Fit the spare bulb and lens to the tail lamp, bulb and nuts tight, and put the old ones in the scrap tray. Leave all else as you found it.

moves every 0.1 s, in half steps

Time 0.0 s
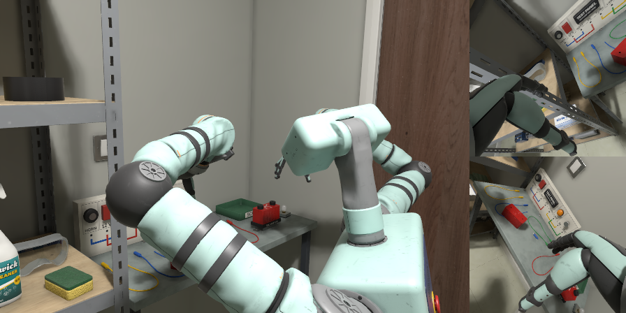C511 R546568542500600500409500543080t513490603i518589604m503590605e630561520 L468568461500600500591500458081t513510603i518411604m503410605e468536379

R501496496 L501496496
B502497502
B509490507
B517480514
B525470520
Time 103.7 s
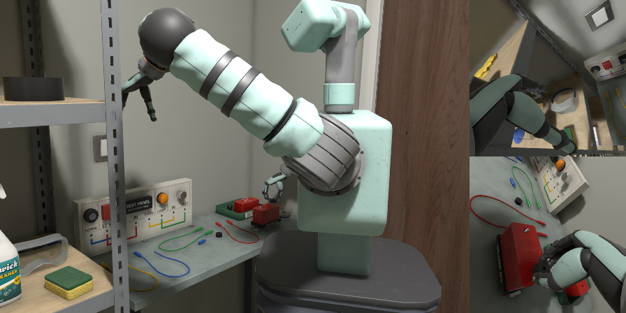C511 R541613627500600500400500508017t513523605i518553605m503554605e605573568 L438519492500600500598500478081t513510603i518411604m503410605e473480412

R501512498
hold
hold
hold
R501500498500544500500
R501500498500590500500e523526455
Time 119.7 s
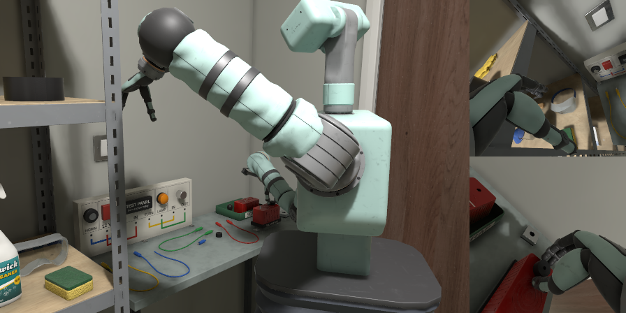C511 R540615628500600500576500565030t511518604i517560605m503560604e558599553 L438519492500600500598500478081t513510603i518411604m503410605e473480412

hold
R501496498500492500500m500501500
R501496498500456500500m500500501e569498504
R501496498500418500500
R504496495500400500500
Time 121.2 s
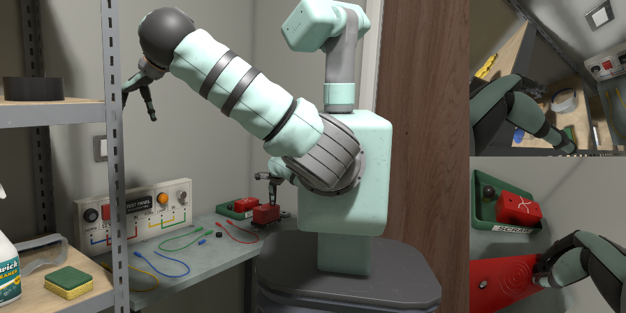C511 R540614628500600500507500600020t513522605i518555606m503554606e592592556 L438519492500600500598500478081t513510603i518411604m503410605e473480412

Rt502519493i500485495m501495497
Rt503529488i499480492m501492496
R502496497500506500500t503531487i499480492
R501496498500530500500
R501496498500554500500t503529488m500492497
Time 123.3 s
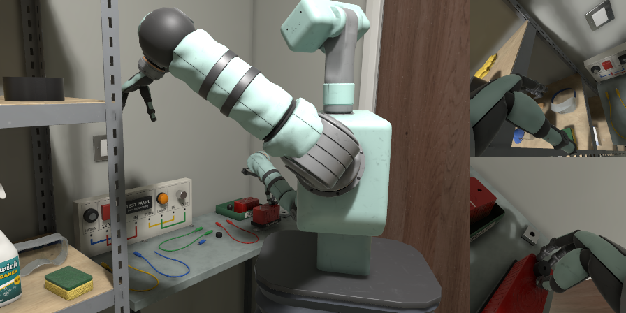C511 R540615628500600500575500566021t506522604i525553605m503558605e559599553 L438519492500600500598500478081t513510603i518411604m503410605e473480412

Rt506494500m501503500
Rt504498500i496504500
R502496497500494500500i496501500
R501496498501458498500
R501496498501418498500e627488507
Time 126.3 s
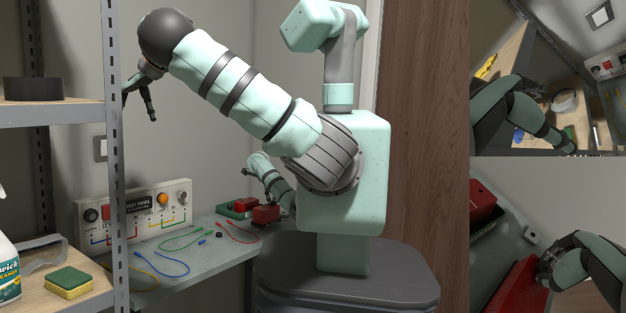C511 R540615628500600501575500566017t509525603i518553604m504556604e560599553 L438519492500600500598500478081t513510603i518411604m503410605e473480412

Rt500499500i500502500
R502496497500500500500t500499500i499502500m500502500
Rt500499500i499502500m500503500
Rt500497500i499504500m500504500
Rm500502500
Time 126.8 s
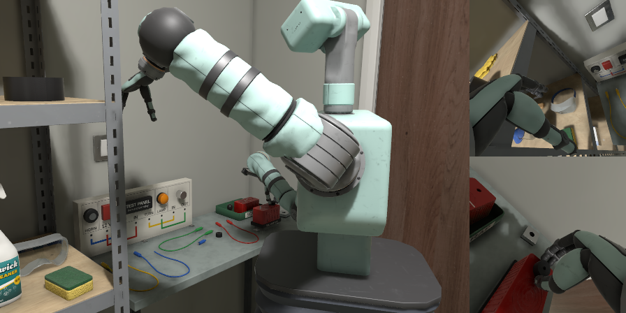C511 R540615628500600500576500565024t508522604i518557605m504559604e559599553 L438519492500600500598500478081t513510603i518411604m503410605e473480412

Ri500502500
Rt502497500
R502496497500494500500t503498501i500501501m500501501
R502496497500458500500t503498501
R501496498500418500500t503499501e632484511
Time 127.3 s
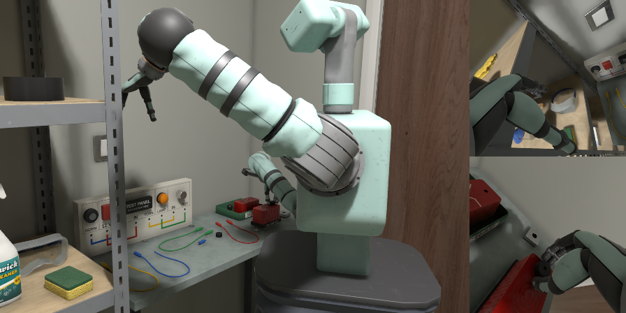C511 R540615628500600500566500575030t511518604i517560605m504561605e565599553 L438519492500600500598500478081t513510603i518411604m503410605e473480412

R502496497500398500500i500501500
R504496495499402502500
R502496494499438502500
hold
hold
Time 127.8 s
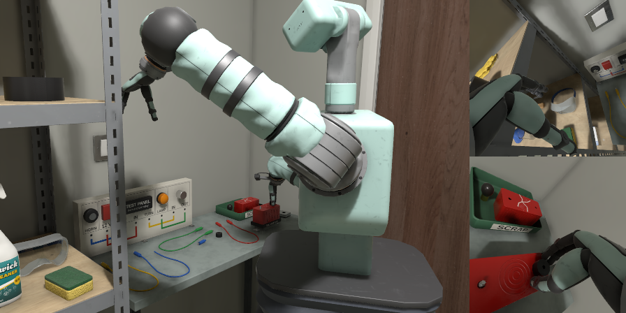C511 R541615628500600500508500600031t513517605i517561605m504561605e592591557 L439519492500600500598500478081t513510603i518411604m503410605e473480412

Rt500504500i500497500m500497500
Rt500506500i500491500m500491500
Ri500490500m500495500
Rt500505500i500494500m500494500
Rt500502500i500499500m500500499
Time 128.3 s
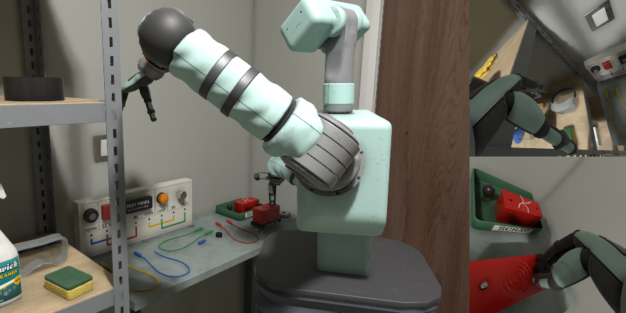C511 R540615628500600500508500600020t513522605i518554606m504556606e593591557 L438519492500600500598500478081t513510603i518411604m503410605e473480412

Rt501511497i500492497m500495498
Rt502523492i499484494m500492497
Rt503531486i499478491m500488496
R501496498500504500500
R503496500500528500500t503530486i498478491m501488495
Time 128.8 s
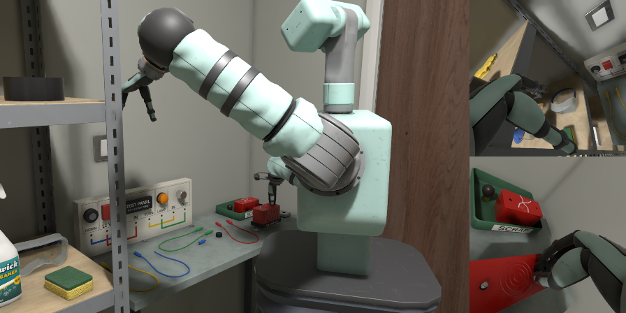C511 R540615628500600500509500600015t513525604i521552605m503554605e592591557 L438519492500600500598500478081t513510603i518411604m503410605e473480412

R503496500502554501500i496480491
R503496500500568500500i495483492
R504496498500570500500t507531486e400526494
R507496498500570500500
R508496496500566500500t514530486m500485494
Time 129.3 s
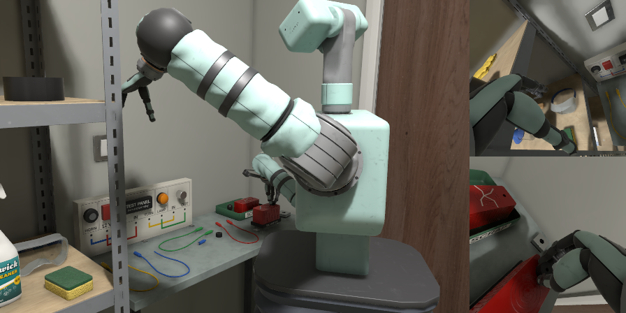C511 R539615629499600500562501578014t508525604i518548604m504556606e568598554 L437520492500600500598500478081t513510603i518411604m503410605e473480412

R509496492500542497500
Rt504529486i499483492
Rt498516492i499486493
Rt497512494
Rm501487496
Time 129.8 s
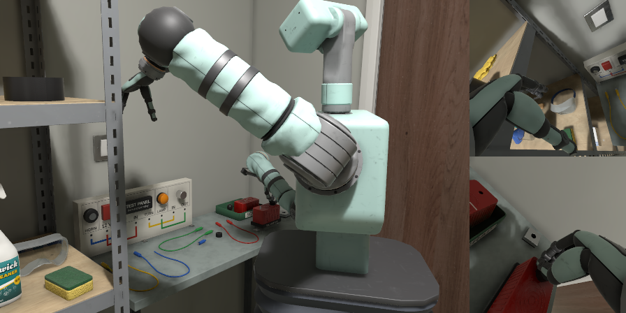C511 R540615629500600500576500565000t522541599i521545603m503553605e560599554 L438519493500600500598500478081t513510603i518411604m503410605e473480411

Rt494504498i496492496m500492497
Rt492488504i496503500m500502499
Rt490477506i496514502m500508500
Rt489475506i498515501m500508500
Rt487471506i499514500m500507500
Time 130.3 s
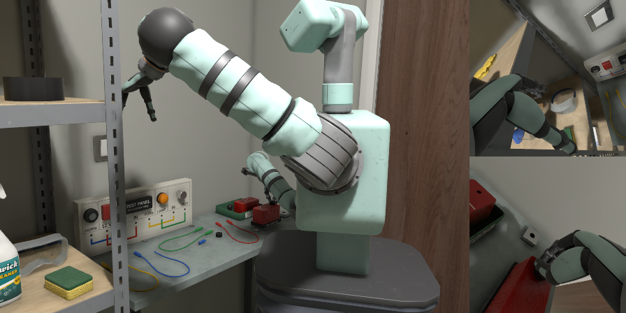C511 R540614629500600500576500565008t524537600i518557605m504559605e559598554 L438519492500600500598500478081t513510603i518411604m503410605e473480412

Rt485470505i500505500m500503500
Rt484467504
Rt481473500m500499500
Rt497498500i500499500
Rt503509500
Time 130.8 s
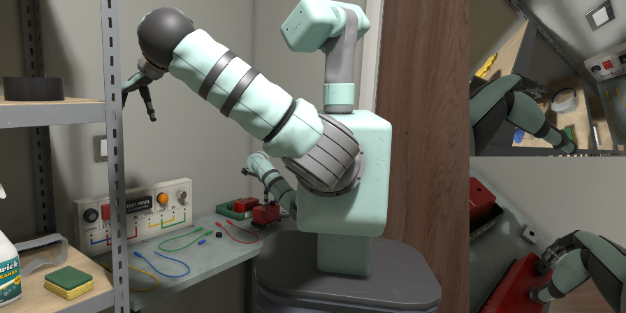C511 R540614628500600500576500565044t506505604i518562605m503561605e559599553 L438519491500600500598500478081t513510603i518411604m503410605e473480412

Rt506512501
Rt504508500
Rt502504500
hold
hold
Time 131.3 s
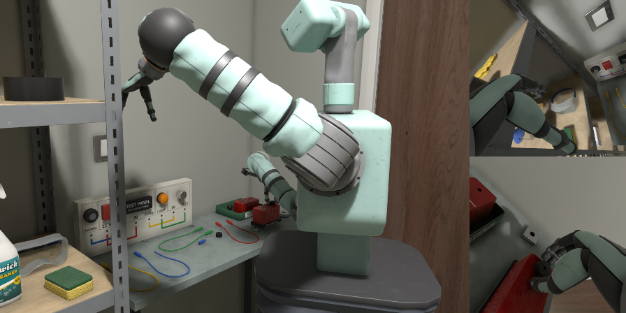C511 R540615628500600500576500565032t512517604i518561605m503561605e560599554 L438519492500600500598500478081t513510603i518411604m503410605e473480412

R502496497500492500500
R503496500500456500500e573496505
R503496500502418501500
R505496497499400502500
R505496494499402502500t500502500i500497500m500497500e644448518
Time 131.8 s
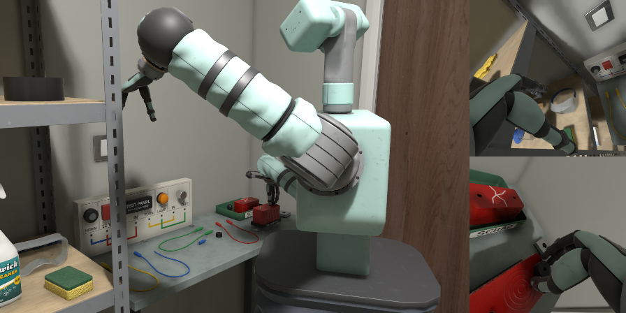C511 R540615628501600500534500594031t513517604i518561605m503561605e582595556 L438519492500600500598500478081t513510603i518411604m503410605e473480412

R502496494500438503500t500508500i500492500m500492500e591458514
R498494496500478503500t500504500i500495500m500497500
Rt501509498i500495499m500497499
R498498499500500500500t502519494i499488496m500495498
Rt503529488i499481493m500490496
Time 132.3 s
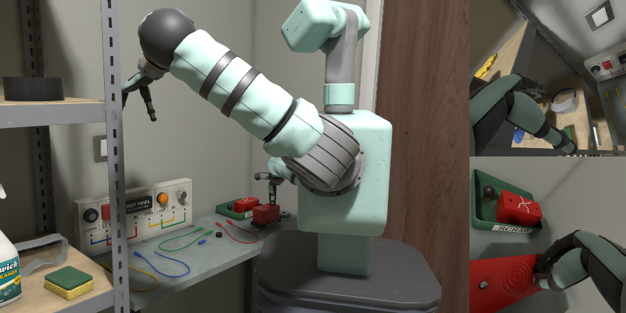C511 R540615628500600500507500600019t513523604i518555605m503555605e594590557 L438519492500600500598500478081t513510603i518411604m503410605e473480412

R504496498500504500500t503529488i499482493
R504496498500528500500t503529488i499482493m501490497
R504496498500556500500t503525490i499484494m501491497
R503496500500568500500t503527488i499483493
R503496500500570500500t505529487i499482493m500490496
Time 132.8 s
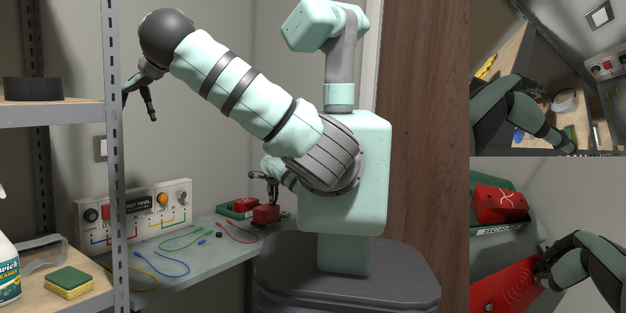C511 R540615628499600500540500592017t510525604i517553604m504555605e580596556 L438519492500600500598500478081t513510603i518411604m503410605e473480412

R504496498501570498500
R505496497501564498500t508529487e403508497
R505496494500540500500
hold
hold
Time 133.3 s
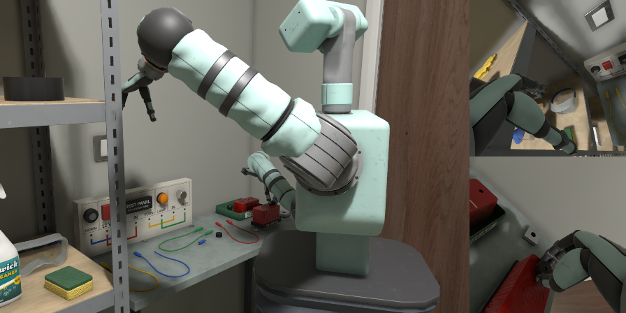C511 R540615628499600500575501566016t508525603i517553604m503555605e561599554 L438519493500600500598500478081t513510603i518411604m503410605e473480412

hold
Rt508522492i500487496m501492497
Rt503508498i500495499m500497499
Rt500499500i499500500m500501500
Rt500498500i499501500
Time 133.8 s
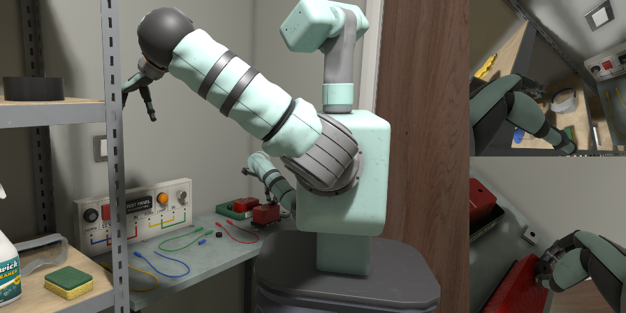C511 R540615628499600500575500566019t508524604i517555605m503556605e561599554 L438519492500600500598500478081t513510603i518411604m503410605e473480412

Rt500498500i499501500m500502500
R502496497500500500500t500498500i500501499m500503500
Rt500494500i500504499m500505500
Rt502494500i500506500
Rt503496500
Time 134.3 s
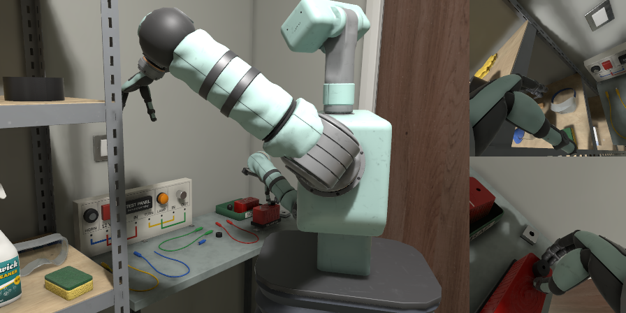C511 R541615628500600500576500565030t509517604i517561605m503561605e561599554 L438519492500600500598500478081t513510603i518411604m503410605e473480412

Rt504499500i501501500
Ri501499500
hold
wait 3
R501496498
R503496500
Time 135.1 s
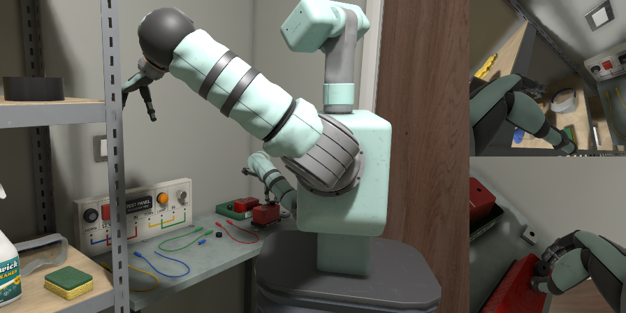C511 R540615628500600500576500566031t512517604i518561605m503561605e561599554 L438519492500600500598500478081t513510603i518411604m503410605e473480412

hold
hold
hold
R500480497
R498464496500498500500
R487466490500492500500
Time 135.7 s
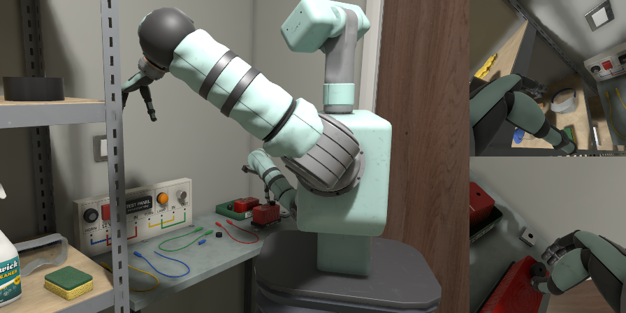C511 R540611628500600500575500566031t512517604i518561605m503561605e559598554 L438519492500600500598500478081t513510603i518411604m503410605e473480412

R477474481500482500500
R458482469501468498500e506506489
R440488460500458500500e514506488
R431492455500452500500
R429496454500450500500
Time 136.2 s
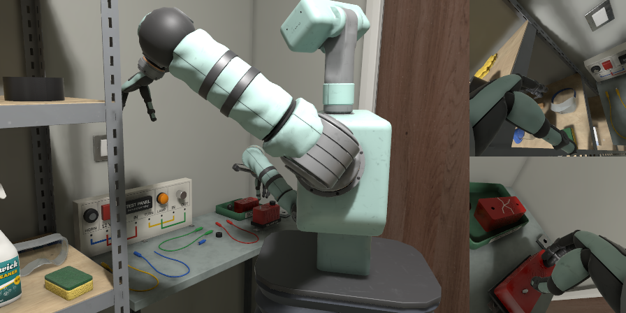C511 R527607620500600501551499586031t512517604i518561605m503561605e560600551 L438519492500600500598500478081t513510603i518411604m503410605e473480412

R428502453499450502500
R428508453499450502500e526498503
R429522454499450502500
R432534456499450502500
R435542456499452502500
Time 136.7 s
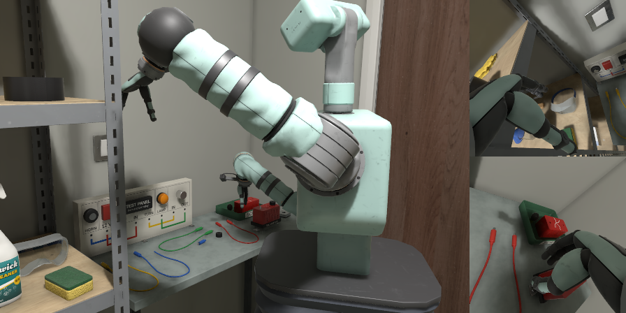C511 R508612607501600501507499600031t512517604i518561605m503561605e567599552 L438519492500600500598500478081t513510603i518411604m503410605e473480412

R437544457499454502500
R437544460499456502500
R442542461499458502500e513484528
R454534468499466502500
R471522479499476502500
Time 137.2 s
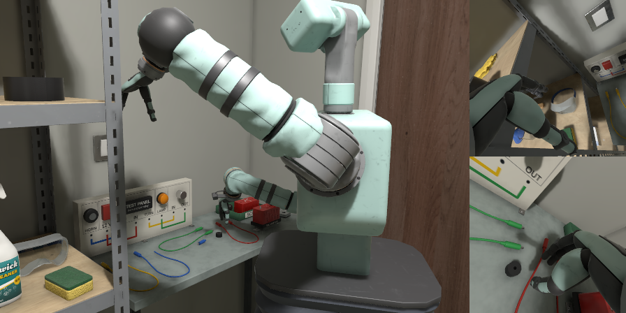C511 R492624597501600500468500595031t512517604i518561605m503561605e571596558 L438519492500600500598500478081t513510603i518411604m503410605e473480412

R486508489
R497500495
hold
hold
R497510498
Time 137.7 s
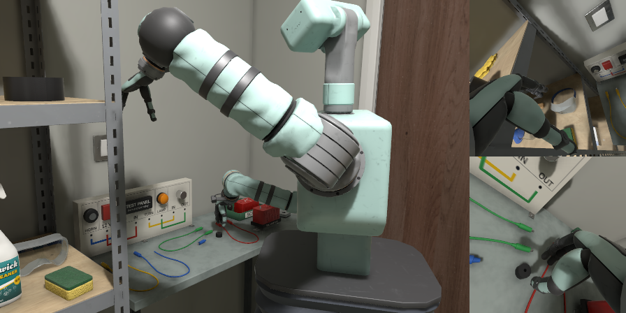C511 R490626596500600500464500593031t512517604i518561605m503561605e571596559 L438519492500600500598500478081t513510603i518411604m503410605e473480412

R494522495
R489528494502498501500
R489532494t500501500i500498500m500498500
R494530495500500500500t500507500i500493500m500492500
R500522497t500506501i500494501m500494501
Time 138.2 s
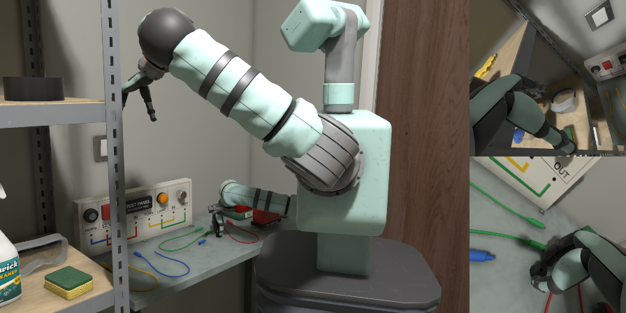C511 R487635595500600500463500593024t512520604i518557605m503557605e569596558 L438519492500600500598500478081t513510603i518411604m503410605e473480412

R502510497t501504500i500498500m500499500
Rt501508499i500496499m500499499
Rt501511497i499493497m501498498
Rt500506498i499496498m500498499
Rt500506499i499494499m500497500
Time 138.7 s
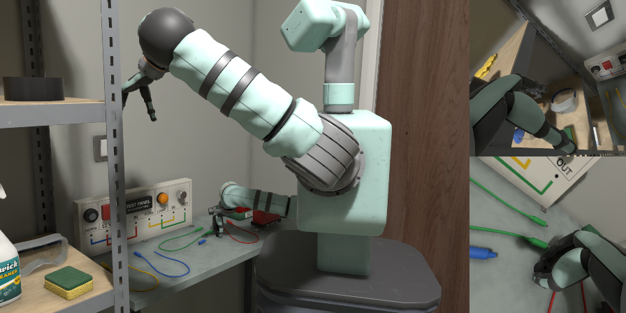C511 R488636595500600500463500593019t513524604i517555605m503556605e570596558 L438519492500600500598500478081t513510603i518411604m503410605e473480412

hold
R501494498
R501480498t500507498
R506464499500496500500
R517458504500486500500e524484522
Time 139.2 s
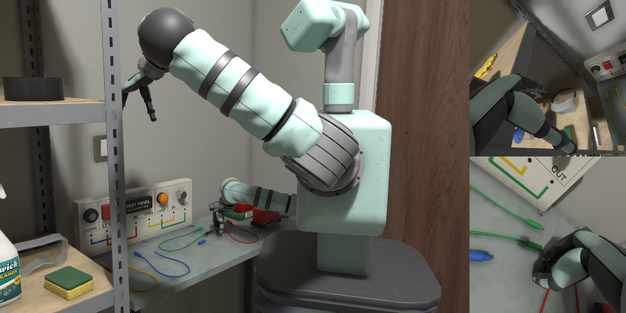C511 R488631595500600500461500592019t513523604i517555605m503555605e570596558 L438519492500600500598500478081t513510603i518411604m503410605e473480412

R531460512500476500500e547472535
R546456519500466500500e567456541
R557452522500458500500e582442545
R560450525500454500500t500509498i500494498m501497499
R561450526500452500500t501510498i500493498
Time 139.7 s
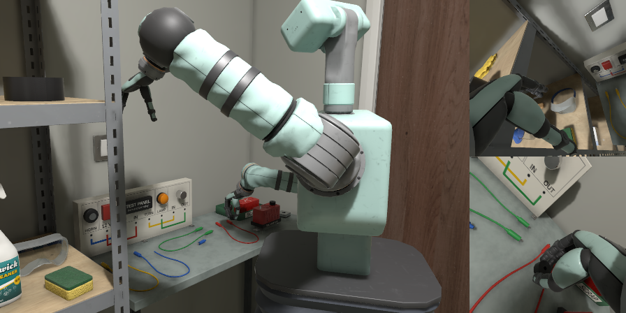C511 R502620602500600500430500572018t512524604i517555605m503555605e589583569 L438519492500600500598500478081t513510603i518411604m503410605e473480412

R561448526500452500500t501511497
R561448526500452500500
R562454524500450500500m500496498
R564462526500450500500e551428507
R563474527500450500500e538448500
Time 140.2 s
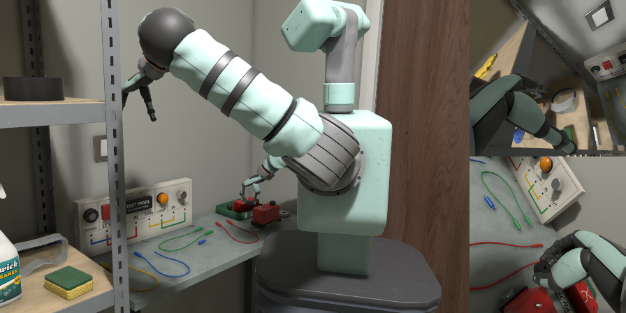C511 R518608609500600500405500533018t512524604i518555605m503555605e607560575 L438519492500600500598500478081t513510603i518411604m503410605e473480412

R558484526500452500500e525468497
R546490519500462500500e514488496
R531494512500474500500
R517496504500486500500
Rt500508498i500494498m500497499
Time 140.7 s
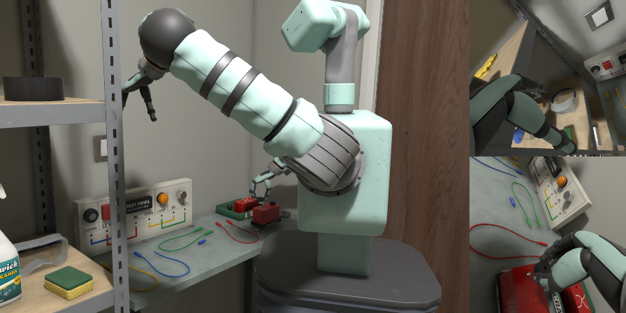C511 R527607614499600500400499507018t512524604i518555605m503555605e611556574 L438519492500600500598500478081t513510603i518411604m503410605e473480412

Rt500506499i500496499m500498500
hold
Rm500498499
Rt501507498
R502504497
